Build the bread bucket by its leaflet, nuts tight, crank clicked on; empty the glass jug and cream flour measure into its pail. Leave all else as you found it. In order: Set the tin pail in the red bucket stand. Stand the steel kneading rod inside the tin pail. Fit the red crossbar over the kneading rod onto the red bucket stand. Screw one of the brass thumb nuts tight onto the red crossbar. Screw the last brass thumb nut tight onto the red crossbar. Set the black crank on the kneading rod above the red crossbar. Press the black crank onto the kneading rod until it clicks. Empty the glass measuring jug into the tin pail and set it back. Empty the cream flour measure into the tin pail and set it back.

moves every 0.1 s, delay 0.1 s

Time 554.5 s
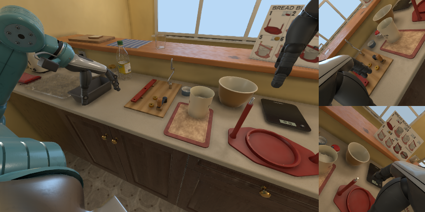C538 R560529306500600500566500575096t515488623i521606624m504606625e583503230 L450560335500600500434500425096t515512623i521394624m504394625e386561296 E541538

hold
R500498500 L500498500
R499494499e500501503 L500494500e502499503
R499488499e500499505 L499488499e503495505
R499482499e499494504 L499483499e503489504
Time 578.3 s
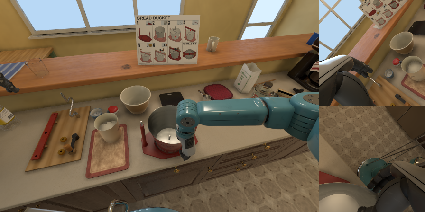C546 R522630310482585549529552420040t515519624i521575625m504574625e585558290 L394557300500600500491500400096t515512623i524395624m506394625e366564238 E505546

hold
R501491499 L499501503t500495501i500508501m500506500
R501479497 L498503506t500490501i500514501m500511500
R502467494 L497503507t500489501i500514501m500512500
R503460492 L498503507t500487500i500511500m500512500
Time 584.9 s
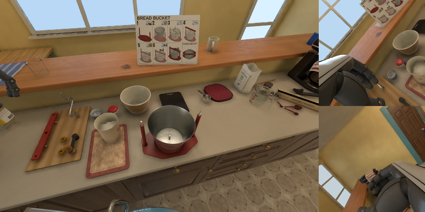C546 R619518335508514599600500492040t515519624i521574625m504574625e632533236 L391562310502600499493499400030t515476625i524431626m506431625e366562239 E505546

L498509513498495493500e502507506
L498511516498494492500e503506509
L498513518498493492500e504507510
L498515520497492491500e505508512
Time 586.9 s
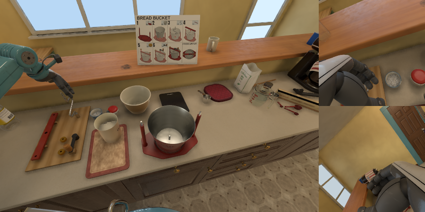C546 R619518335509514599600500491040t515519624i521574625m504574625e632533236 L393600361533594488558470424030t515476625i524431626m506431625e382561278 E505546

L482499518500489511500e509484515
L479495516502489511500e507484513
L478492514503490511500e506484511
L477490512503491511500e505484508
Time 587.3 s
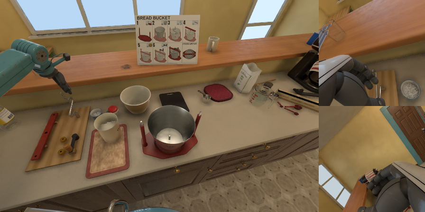C546 R619518335508514599600500491040t515519624i521574625m504574625e632533236 L384599368520598492573480435030t515476625i524431626m506431625e385554283 E505546

L478488511503492510500e506486508
L479488508502493509500e505487506
L482488506502494508500e504489505
L485489505502495507500e503491502
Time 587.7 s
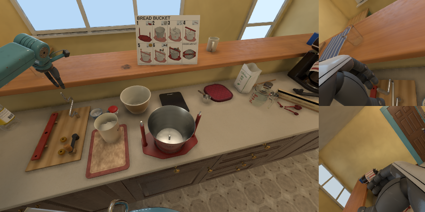C546 R619518335508514599600500491040t515519624i521574625m504574625e632533236 L376595372508600497581492442030t515476625i524431626m506431625e387549286 E505546

L489491504502497505500e502493502
L492494502502498504500
L496498501501499502500
hold
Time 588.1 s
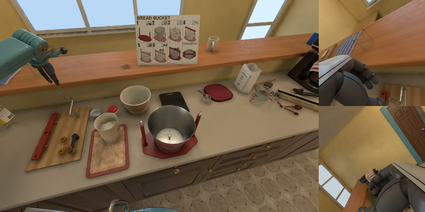C546 R619518335508514599600500491040t515519624i521574625m504574625e632533236 L370592374500600500585500447030t515476625i524431626m506431625e388546287 E505546

hold
hold
L500509499t500498500i500501500
L500520499t500494499i500503499m500502499
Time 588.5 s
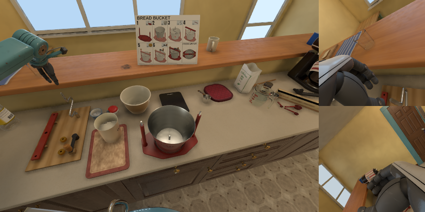C546 R619518335508514599600500492040t515519624i521574625m504574625e632533236 L370593374500600500585500447029t515475625i524431626m506431625e388547287 E505546

L499530499t500498500i500502500m501502500
L499533500
L499531500
L500526499t500501500
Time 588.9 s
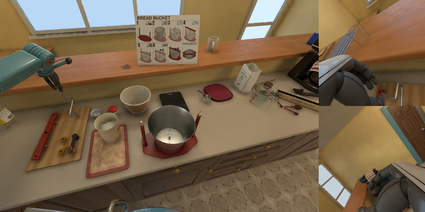C546 R619518335508514599600500492040t515519624i521574625m504574625e632533236 L370605374500600500585500447025t515473624i524433626m507433625e388552287 E505546

L500523499
L500521500
L500519500
L501517500
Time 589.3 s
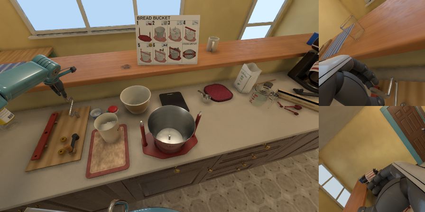C546 R619518335508514599600500492040t515519624i521574625m504574625e632533236 L370614374500600500585500447025t515473624i524433626m507433625e390556287 E505546

L500510500
hold
hold
Lt500497500i500503500m500503500
Lt500495500i500506500m500505500
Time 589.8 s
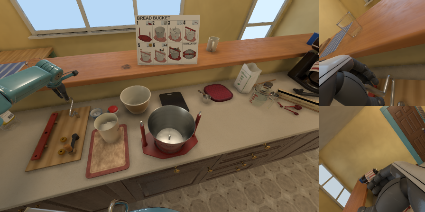C546 R619518335508514599600500492040t515519624i521574625m504574625e632533236 L370617374500600500585500447025t515473624i524433626m507433625e390557288 E505546

hold
Lt500496500i500506500m500505500
Lt500496500i500506500m500505500
Lt500496500i500506500m500505500
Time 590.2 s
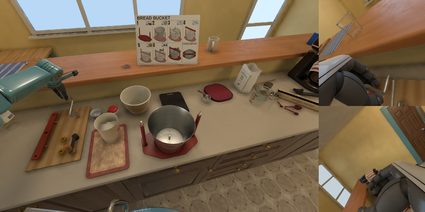C546 R619518335508514599600500492040t515519624i521574625m504574625e632533236 L370617374500600500585500447014t515468624i524440626m507439625e390557287 E505546

Lt500496500i500506500m500505500
Lt500496500i500506500m500506500
Li500506500m500506500
Lt500496499i499502499m499501499
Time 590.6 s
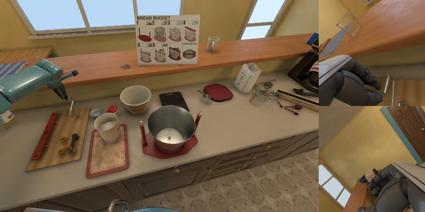C546 R619518335508514599600500492040t515519624i521574625m504574625e632533236 L370617374500600500585500447005t515465625i524446626m507444626e390557287 E505546

Lt501492497i499503498m499502498
Lt501489496m499503497
Lt501492497m500503498
Lt500494498i499504499m500505498
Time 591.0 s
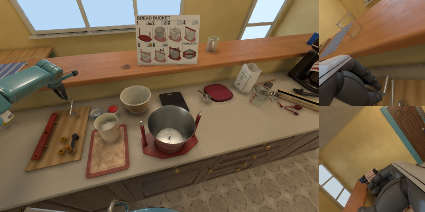C546 R619518335508514599600500492040t515519624i521574625m504574625e632533236 L370617374500600500585500447003t515463624i524447625m506443625e390557287 E505546

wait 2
L500498500
L500496500
L500492500
L500487500t501492498
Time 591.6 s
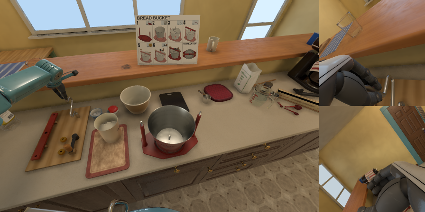C546 R619518335508514599600500492040t515519624i521574625m504574625e632533236 L370616374500600500585500447003t515464624i524447626m507444625e390557287 E505546

L500482500t501491498
L500475500t501490497i499504498m499505497e496487500
L500468500e495482500
L500462500e496483500
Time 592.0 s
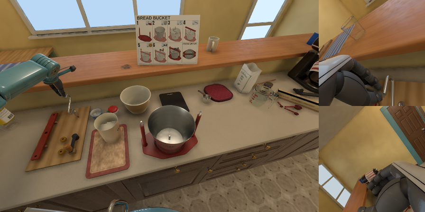C546 R619518335508514599600500492040t515519624i521574625m504574625e632533236 L370608374500600500585500447003t515463624i524447625m506444625e388552287 E505546

L502457499m500506498e496483499
L504454499
L509454498499502500500
L514455496500504500500
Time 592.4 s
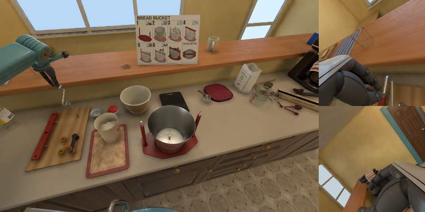C546 R619518335508514599600500492040t515519624i521574625m504574625e632533236 L370593373500600500585500447002t515463624i524448625m506444626e387547286 E505546

L522461494500505500500
L528468492500507500500
L536476490499509499500
L543482488499510499500
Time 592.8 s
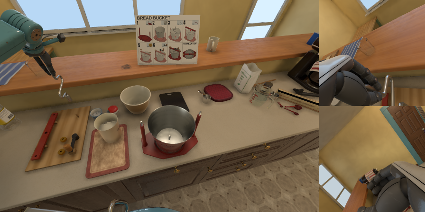C546 R619517335508514599600500491040t515519624i521574625m504574625e632533236 L379577371500600500580500441002t515463624i524448625m506444626e385541285 E505546

L549489486500512500500e496496496
L553495485500513500500e498497498
L554498485499513499500t499492498m500506497e501498501
L555500485499513499500
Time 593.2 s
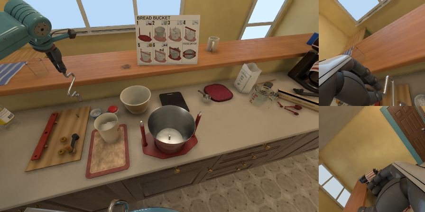C546 R619518335508514599600500492040t515519624i521574625m504574625e632533236 L401572365500600500568501427002t515463624i524448625m506444626e384540284 E505546

L556500485499514500500
L556500485499514500500
L555499485500513499500
L555499485500513499500
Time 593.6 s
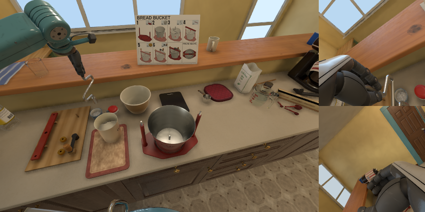C546 R619517335508514599600500491040t515519624i521574625m504574625e632533236 L424572358499600500552500415003t515463624i524448625m507444626e387540287 E505546

L555499485499514499500e517498514
L554500485499514500500e519497515
L554500484500513500500e520498515
L554500484500513500500e523500516
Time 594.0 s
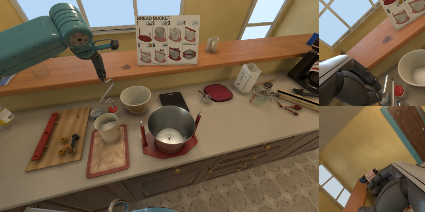C546 R619518335508514599600500491040t515519624i521574625m504574625e632533236 L444572353500600500537500407003t515463624i524448625m507444626e393540291 E505546

L555498485500513499500e526497516
L555499485499514499500
L555499485500514499500
L554500485500513500500
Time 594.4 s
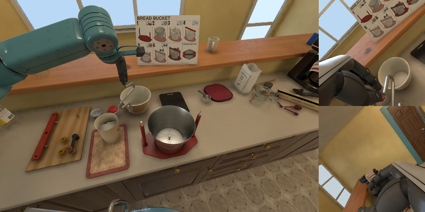C546 R619518335508514599600500491040t515519624i521574625m504574625e632533236 L469572346500600499516499401003t515463624i524448625m507444626e407540300 E505546

L554500485500513500500
L553501485500513500500e534496511
L550505485500513499500
L546509487500511499500
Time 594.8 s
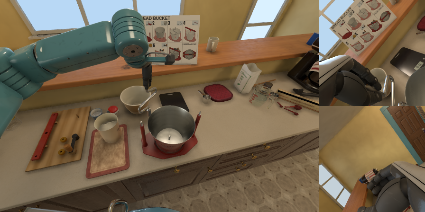C546 R619518335509514599600500491040t515519624i521574625m504574625e632533236 L489573340500600500499500400003t515463624i524448625m507444626e418540304 E505546

L540515488500510500500t500491497m499507497
L534519491500508500500
L526526492500507499500
L518531494500505499500
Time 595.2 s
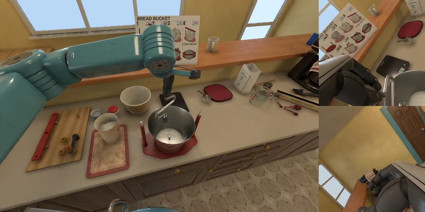C546 R619519335508514599600500491040t515519624i521574625m504574625e632533236 L506579335500600499485499401002t515463624i524448625m506444626e430543306 E505546

L511534496e506516500
L506535498500501500500
L503532499500501500500
L501527500
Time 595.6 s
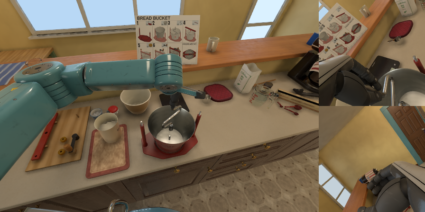C546 R619518335508514599600500491040t515519624i521574625m504574625e632533236 L512594333500600499480499402002t515463624i524448625m506444626e434551306 E505546

L500522499
L499517500
L499510500i499503499m500507496
L500506500
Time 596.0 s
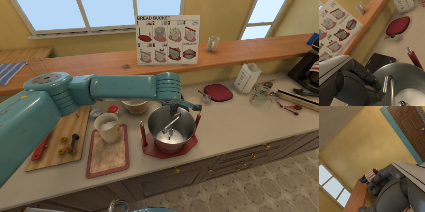C546 R619518335508514599600500492040t515519624i521574625m504574625e632533236 L512603333500600499480499402002t515463624i524448625m506444626e434555305 E505546

hold
L500500500
hold
hold
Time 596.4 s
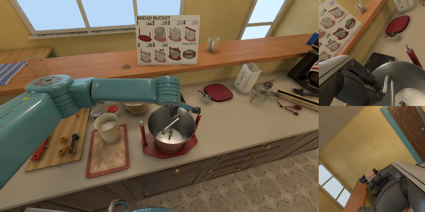C546 R619518335508514599600500492040t515519624i521574625m504574625e632533236 L512604333500600499480499402002t515463624i524448625m506444625e434556305 E505546

L500500500
L499501501
L499503501
L499503501
